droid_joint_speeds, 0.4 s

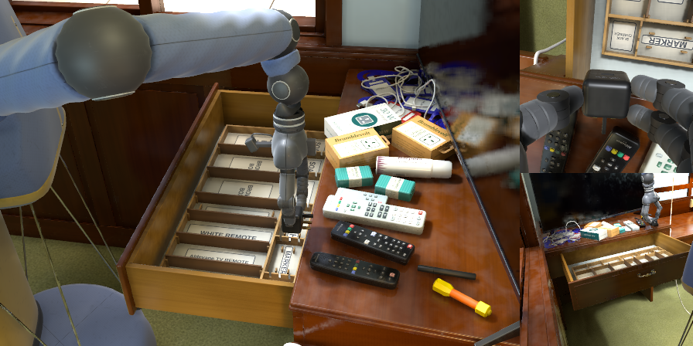R joints 126 43 -131 113 -77 15 77, 693 -358 933, -3 -18 -98, 26 95 -18, 41, tips 0 -32 177, 15 31 178, -15 31 178. Torso joints 596. Base. Camera 589 -1397 1823, 4 79 -61, 99 -9 -7

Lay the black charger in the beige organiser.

[-0.22, -0.02, -0.05, 0.26, 0.11, -0.27, 0.40, 0.83, 0.000, 0.000, 0.000, 0.000, 0.000, 0.000, 0.000, 0.000, 0.000, 0.001, 0.000, 0.000, 0.000]
